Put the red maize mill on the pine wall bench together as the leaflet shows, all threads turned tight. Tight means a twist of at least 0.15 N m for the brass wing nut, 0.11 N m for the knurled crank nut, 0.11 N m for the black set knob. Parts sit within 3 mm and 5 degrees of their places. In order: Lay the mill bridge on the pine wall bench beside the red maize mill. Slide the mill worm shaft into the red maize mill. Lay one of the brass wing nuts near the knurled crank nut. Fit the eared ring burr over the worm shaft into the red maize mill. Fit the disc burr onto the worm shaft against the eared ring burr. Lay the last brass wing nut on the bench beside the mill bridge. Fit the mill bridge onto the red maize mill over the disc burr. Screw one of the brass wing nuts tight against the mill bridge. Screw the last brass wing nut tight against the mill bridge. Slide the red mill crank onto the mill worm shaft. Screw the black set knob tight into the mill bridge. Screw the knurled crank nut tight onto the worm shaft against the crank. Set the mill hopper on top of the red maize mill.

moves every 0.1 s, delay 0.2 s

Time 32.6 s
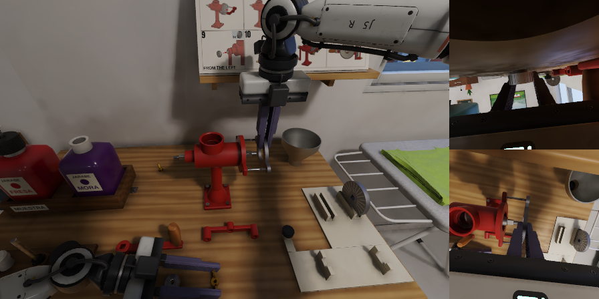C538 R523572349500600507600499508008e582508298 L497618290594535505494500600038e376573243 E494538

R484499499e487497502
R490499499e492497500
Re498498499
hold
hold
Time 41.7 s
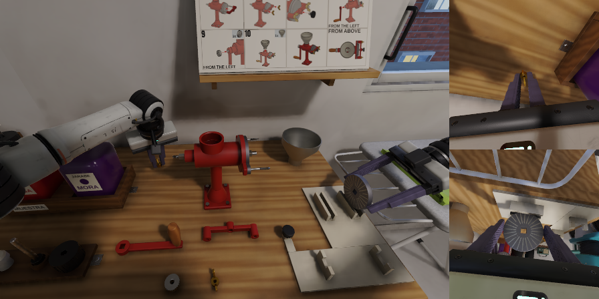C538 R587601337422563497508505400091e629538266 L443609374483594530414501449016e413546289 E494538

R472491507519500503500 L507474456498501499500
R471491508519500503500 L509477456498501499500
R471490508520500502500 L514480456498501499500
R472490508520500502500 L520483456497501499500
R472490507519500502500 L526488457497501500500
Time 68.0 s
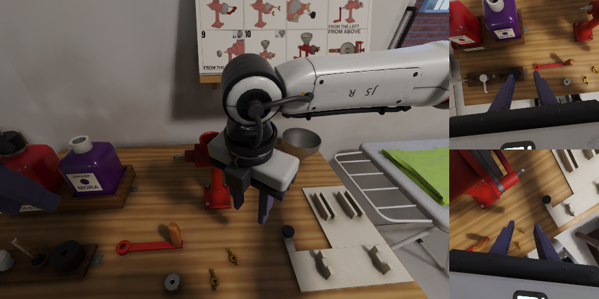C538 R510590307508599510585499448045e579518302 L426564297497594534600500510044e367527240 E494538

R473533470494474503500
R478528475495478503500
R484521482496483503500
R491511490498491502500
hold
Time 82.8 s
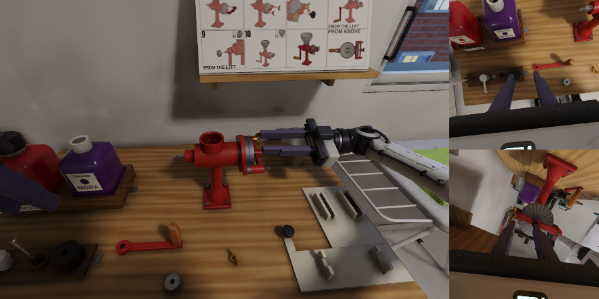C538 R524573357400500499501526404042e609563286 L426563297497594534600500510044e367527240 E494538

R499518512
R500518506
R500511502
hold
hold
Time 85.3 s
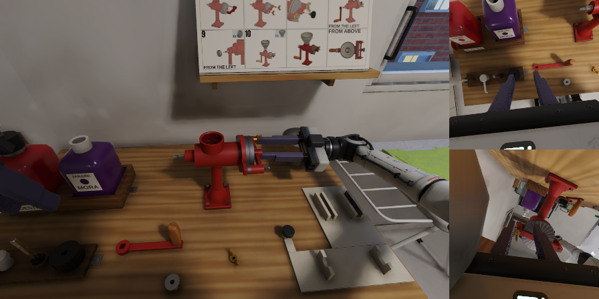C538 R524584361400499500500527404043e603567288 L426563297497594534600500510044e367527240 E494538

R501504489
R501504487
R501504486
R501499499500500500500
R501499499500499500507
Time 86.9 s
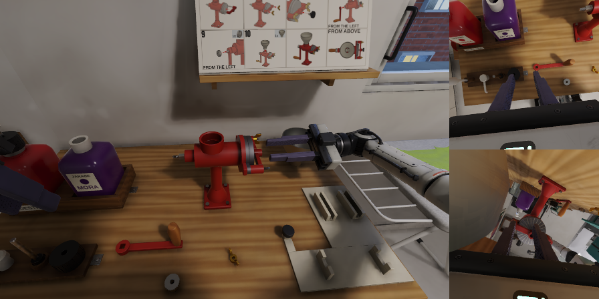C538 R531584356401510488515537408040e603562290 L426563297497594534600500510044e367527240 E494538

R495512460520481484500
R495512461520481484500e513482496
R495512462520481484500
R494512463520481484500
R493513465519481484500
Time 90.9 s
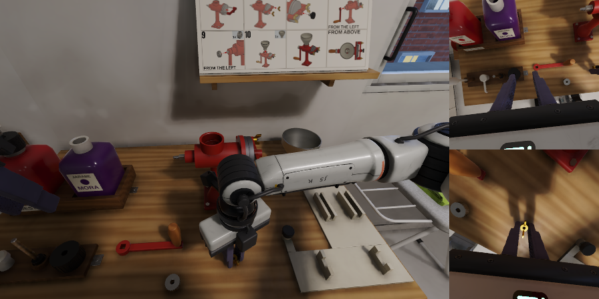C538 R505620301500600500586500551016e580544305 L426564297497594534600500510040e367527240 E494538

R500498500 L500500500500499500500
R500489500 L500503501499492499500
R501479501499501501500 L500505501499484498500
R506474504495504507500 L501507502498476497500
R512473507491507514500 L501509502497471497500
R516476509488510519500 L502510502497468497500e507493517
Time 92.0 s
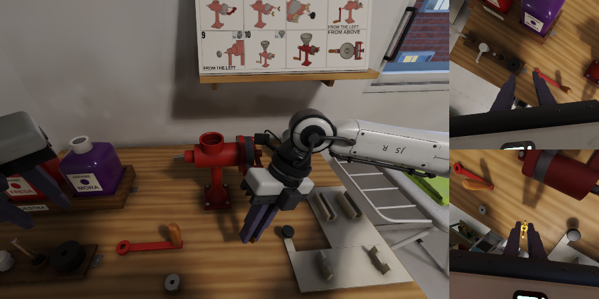C538 R515602307460590480586544527016e612546288 L427571298484597520564495577040e373524253 E494538

R518479513487511521500 L502509501497469496500e507495509
R518479514487512521500 L503509501498468496500
R516479516486512521500 L503510501498468497500
R514480518486511522500 L503510501498468496500
R512482520486511522500 L503510502498468496500
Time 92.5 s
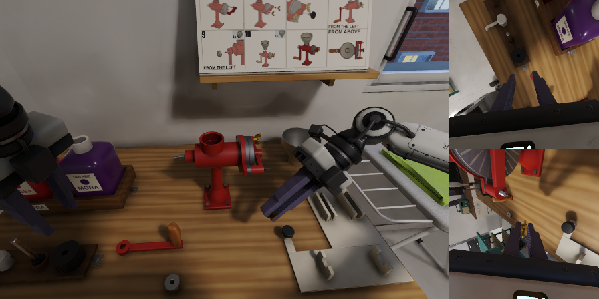C538 R525590315424559473563577493016e624551273 L428576299483599505509497600040e376522258 E494538

R509482523486512521500 L503510502497469496500
R504484526486513521500 L503511501497469496500
R500487528487512520500e495514502 L502511502497468496500e499502500
R499489526489510517500e493512505 L503511502497468496500
R499492521491508514500 L504511501496469497500
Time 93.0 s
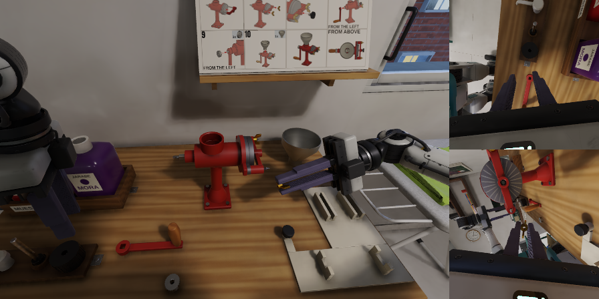C538 R530581327403517483523589461016e624558271 L430582300492599491450504587040e377525259 E494538

R500496511495505508500 L505512500495469497500
R500499503 L505511501495469497500
L505511501495469497500
L505511501495469497500
L505511501494469497500
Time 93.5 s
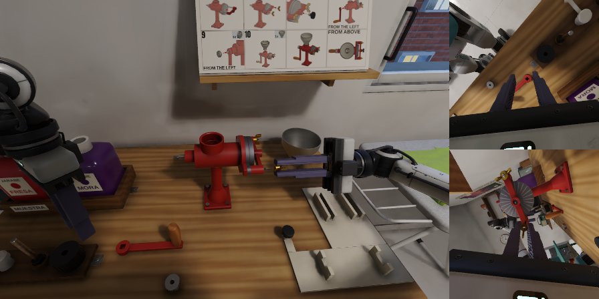C538 R530578335400499492504587450016e622562271 L432588301506598482411514543040e376528259 E494538

L505511502494469497500
L506511502494469497500
L506510503494469497500
L505510503493469497500
L505510503492469497500
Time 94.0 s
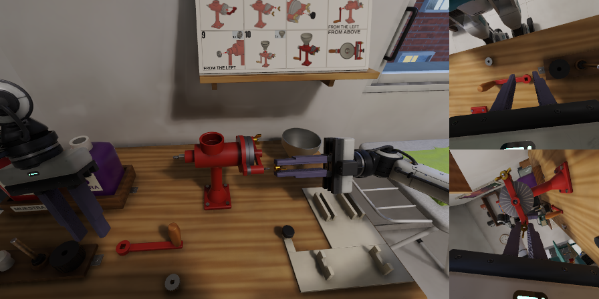C538 R530578334400500492504587450016e622562271 L435594302524595480404521483040e373532255 E494538

L505510503492469497500
L506510504492469497500
L506510504492469497500
L505510504491470497500
L505510505491470497500
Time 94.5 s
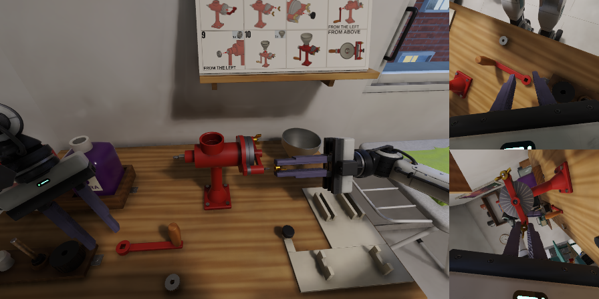C538 R530578334400500492504587450016e622562271 L438600304540590485432519430040e370536250 E494538

L505510505492469497500
Re500500500 L504510505492469497500e495500487
L504510505492470497500
L503508505493475498500
L502506503494481498500
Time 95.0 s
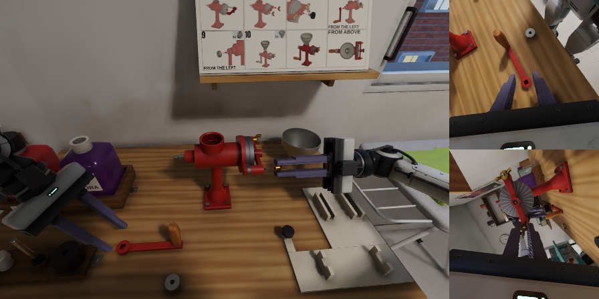C538 R530578334400500492504587450016e622562271 L441605306551586497483507402040e368537244 E494538

L501503502497489499500
hold
hold
hold
R499499500
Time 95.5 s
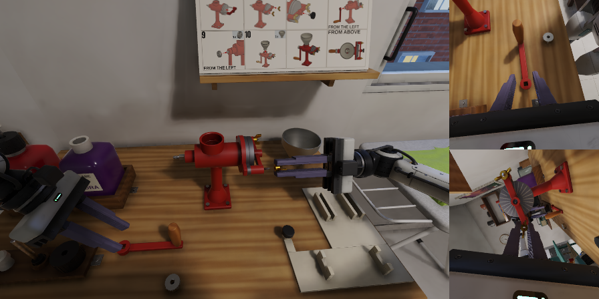C538 R530578334400500492504587450016e622562271 L442607307553585504507500400040e367538242 E494538

R497499500
R495500500
R495500499500499500500
R495500499
R495500500
R495500500
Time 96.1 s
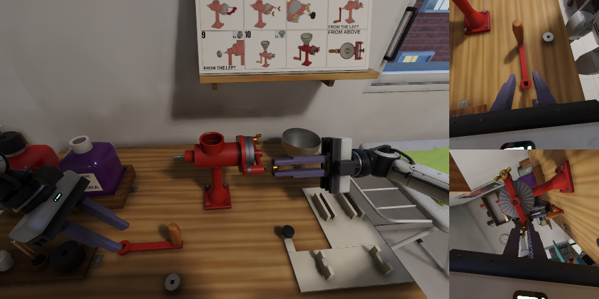C538 R528578334400500491504587450016e621562272 L442607307553585504507500400040e367538242 E494538

R495500499
R494500499
R494500500
R494499500
R495499500
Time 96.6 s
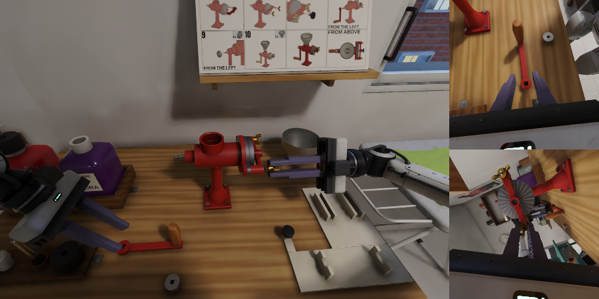C538 R525578334400500490505587450016e621563273 L442607308553585504507500400040e367538242 E494538

R495499501
R495499501
hold
hold
R499500500500500500500
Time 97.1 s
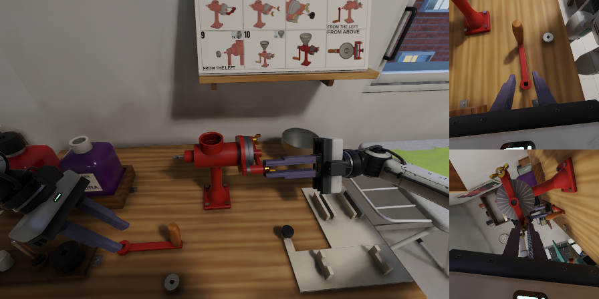C538 R523578334400500490505587450016e620563273 L441607308553585504507500400040e367538242 E494538

hold
hold
hold
R500500500
hold
hold
hold
R500500500500500500526
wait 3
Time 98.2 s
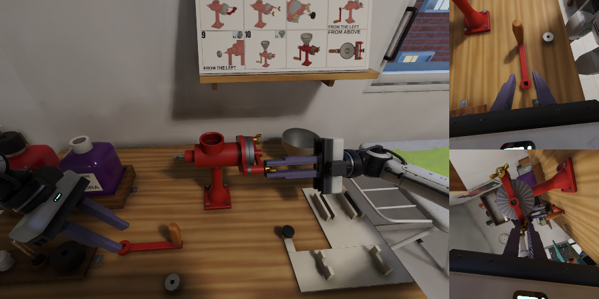C538 R524578334400500491505587450016e621563273 L442607307553585504507500400040e367538242 E494538

hold
hold
hold
R503497502 L502505500
R509493506500501500500 L506512500
R510489501 L509519500
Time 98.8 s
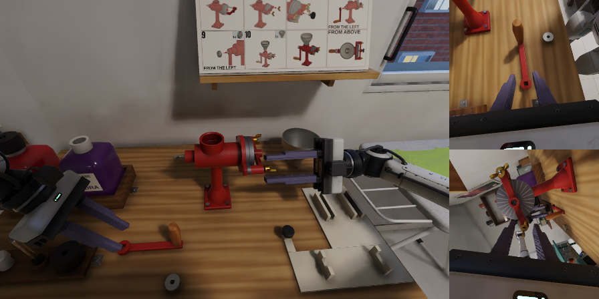C538 R524578334400500490505587450042e621563273 L442608308553585504507500400040e367538242 E494538

R506487490500501500500 L511522501499500499500
R502484489 L510519501
R500483497 L508514500
R499487502 L505508500
L502503500
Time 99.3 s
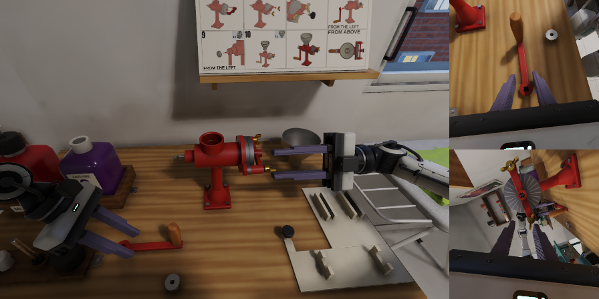C538 R527571332400500492504587450042e624559269 L447617308553584503507499400040e369541247 E494538

hold
hold
R500500500 L500500500500500500460
hold
hold
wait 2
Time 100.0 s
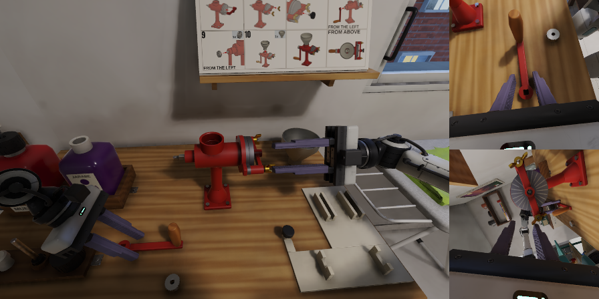C538 R527568332400500492504587450042e624559270 L448619308553584503507499400040e369541247 E494538

hold
hold
R500498504 L500493500
R499494511 L500483500
R499495518 L501476503504503500500
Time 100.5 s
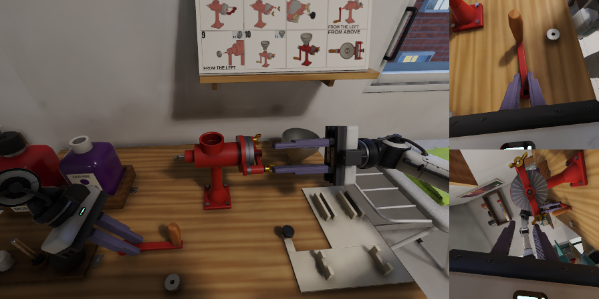C538 R527568332400500492504587450042e624559270 L447619308553585503507499400017e369541247 E494538

R499503521 L503476507508508500500
R498511520 L504481510511511500500
R498517518500500500500 L504488511512512500500
R499518510 L504493511513512500500
R500517499 L504493511513513500500
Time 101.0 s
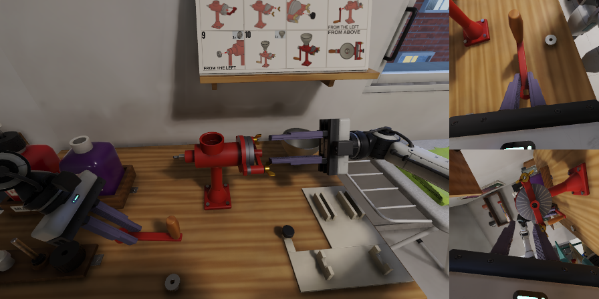C538 R526570342400500492504587450042e617562278 L449608311553585507494512401017e369539247 E494538

R501515490e505501494 L505492510513513500500
R501511484 L505493511513512500500
R501503480 L505493510513512500500
R502494478 L505493510513512500500
R502486480 L505492510513513500500
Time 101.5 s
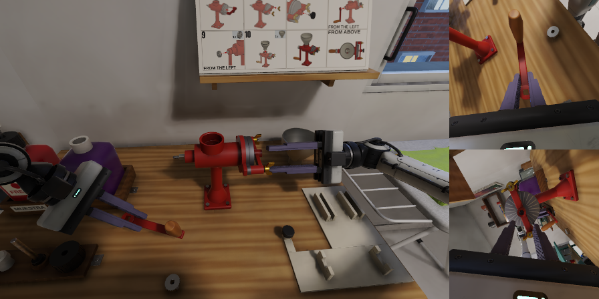C538 R526577339400500492504586450042e620563274 L451605317554583515471535411017e369539247 E494538

R501482485 L504492510513513500500
R500481494 L504492511512512500500e501498503
R500482503 L505493511512512500500
R499486512 L505493510513512500500
R499492519 L504492510513512500500
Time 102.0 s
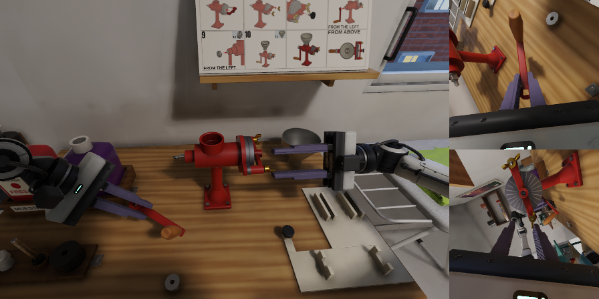C538 R527570332400500492505587450042e624559270 L453601323557579521451554432017e370539249 E494538

R498501521 L504493510513513500500
R498509522 L505493510512513500500
R499515518 L505493509512512500500
R499519510 L504493509513512501500
R499519501 L504493508513512501500
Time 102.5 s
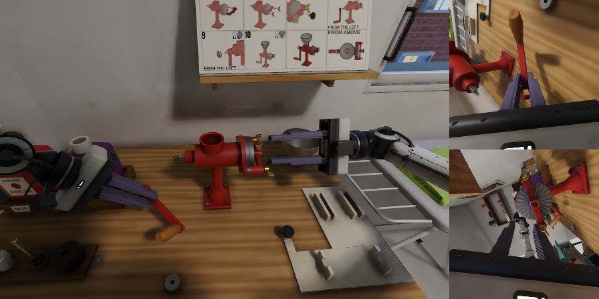C538 R526570342400500491504587450042e617562278 L456598328562574526436567461017e370541250 E494538

R500517493 L504494507512513500500
R501512486e509499490 L504494507512513500500
R502504480 L503495507513513500500
R502494478 L503494507513512500500
R502488478 L503495506512512501500
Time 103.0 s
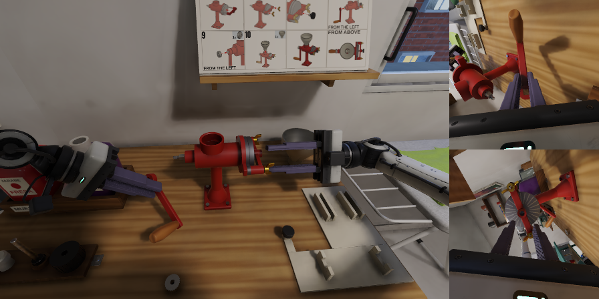C538 R526577339400500492504586450042e619563274 L458594333567569528430571495017e371543251 E494538

R501484483 L503495506512513501500
R501482493 L503496504512513500500
R500482504 L502496505513512500500
R499483510 L503496505513513501500
R499490516 L503496504512513501500
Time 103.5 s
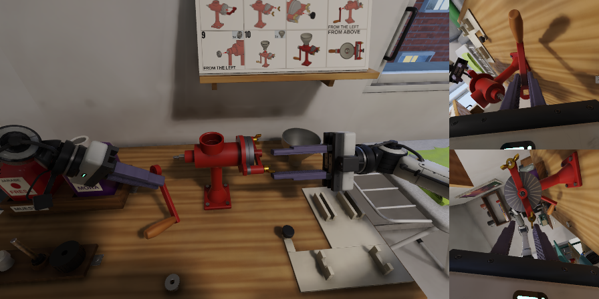C538 R527570332400500492505586450042e624559270 L459592336573563527431567529017e372547253 E494538

R498500520 L502496504512513501500
R498510521 L501497505513512501500
R498514521 L502497505513512500500
R499517513 L503496504512513500500e505502508
R500518502 L502496504512513501500e505501508
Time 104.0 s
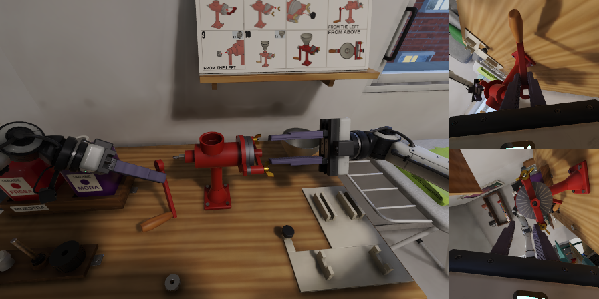C538 R526569341400500491504587450042e617562278 L461591339577559524441554560017e374550256 E494538

R501517493 L502496504513513501500
R501514487 L502497504513513501500
R501507482e512497487 L502496504512513501500
R502497479e515492485 L503496503512513501500
R502488479e514490486 L502497503513512501500
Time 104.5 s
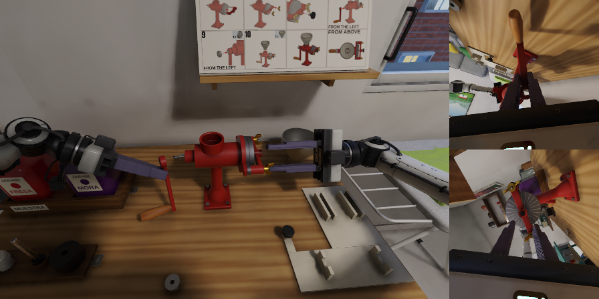C538 R526577340400500492504586450042e619564275 L462589341582555517458535584017e378552260 E494538

R501483481 L502497503513512501500
R500481490 L502496504513513501500
R500482500 L502497504512513501500
R500485509 L501497504511511501500
R499488516 L501497503509509501500
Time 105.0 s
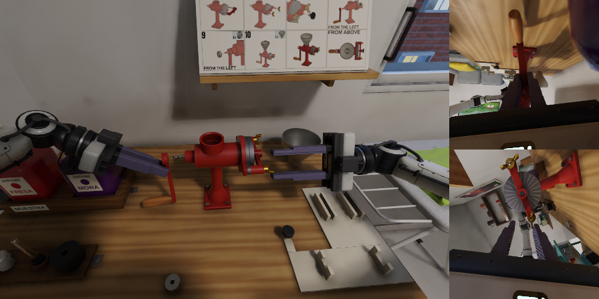C538 R526571332400500492504586450042e624559270 L463587343584553510480512597017e382554266 E494538

R498497520 L501498502506506500500
R498506522
R498513519
R499518514 L500499500500500500500
R500520505
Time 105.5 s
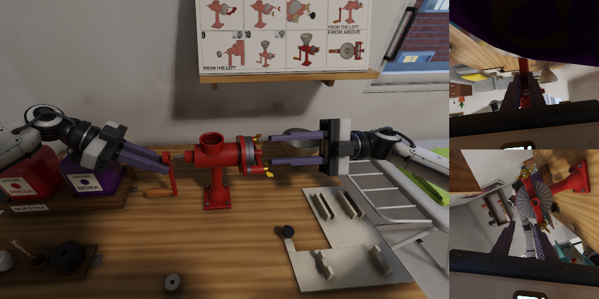C538 R526569341400500491504587450042e618562277 L464587344585553507492500600017e384555268 E494538

R500519497
R501513488
R501506482
R502498479e515493485
R502491479e515489486
